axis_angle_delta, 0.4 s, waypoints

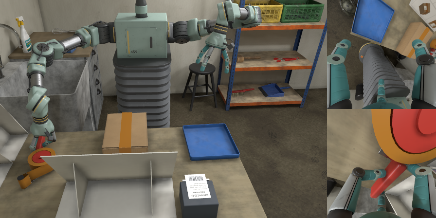R 572 -424 883, -8 -13 -99, 16 -98 11, 72, tips 0 4 133, 34 34 146, -69 41 146. L 414 311 1193, 16 -24 -96, 83 -49 26, 142, tips 0 82 147, 71 -41 146, -71 -41 147. Base. Camera 1575 80 1695, -85 2 -53, 2 100 0

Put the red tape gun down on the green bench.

right position: 2.2 -2.5 -1.2; rotation: -0.18 -0.55 0.82 6.2; gripper: 5.8; thumb: 0.0 1.7 -1.7; index: -1.0 -2.2 -0.3; middle: 0.5 -0.8 0.3
left position: 0.0 0.0 0.0; thumb: 0.0 0.0 0.0; index: 0.0 0.0 0.0; middle: 0.0 0.1 0.1
base: 0.0 0.0 0.0
